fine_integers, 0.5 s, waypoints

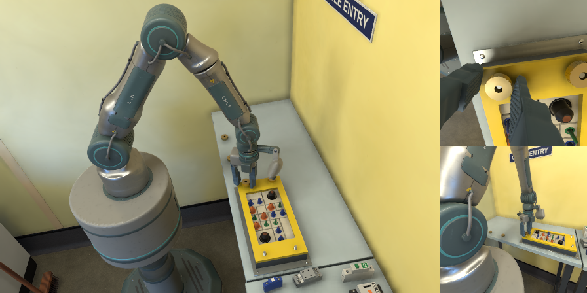R 413 -176 62, 0 0 -100, 72 -69 0, 38. Base. Camera 40 -889 973, 27 69 -67, 89 -45 -11
41305,-17640,6232,28904,12281,-59,3786,0,0,0

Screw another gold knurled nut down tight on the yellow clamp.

41684,-15794,6274,17886,25786,31,3785,19,1,-1
